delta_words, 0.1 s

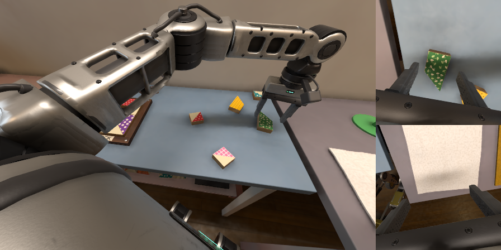R 508 127 17, 0 100 0, 99 0 -10, 110. L 277 293 306, 0 100 0, -93 0 38, 70. Base. Head 32 48. Camera 350, 0 74 67, 100 0 0

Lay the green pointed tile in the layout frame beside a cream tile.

R left 1 up 1 L right 3 down 2 away 1 tipaway 0 B500500500
